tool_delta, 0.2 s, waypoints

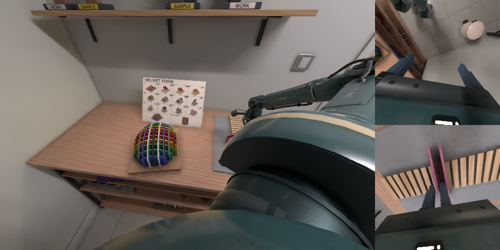R 305 501 485, 0 100 0, 17 0 98, 13. L -404 127 -147, -1 100 0, -71 0 -71, 110. Base. Head -45 41. Camera 585, 0 65 76, 100 0 0

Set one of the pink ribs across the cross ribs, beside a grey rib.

R500500500500500500487 L500500501500501500500 B500500500 E501500
